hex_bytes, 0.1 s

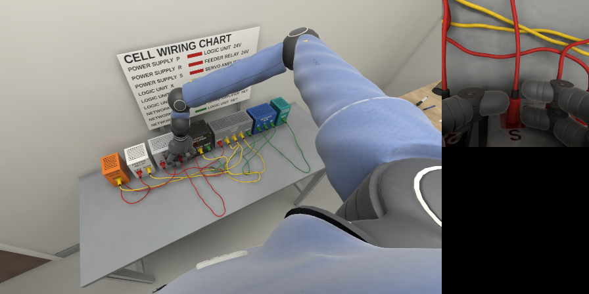R -200 780 520, -15 99 -5, -88 -16 -45, 11, tips 0 -18 158, 15 15 159, -15 16 160. Base. Head -26 52. Camera 828, 0 79 62, 100 0 0

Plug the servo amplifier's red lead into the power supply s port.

800800800800800800E468008008008008008008007EA804800800800800800
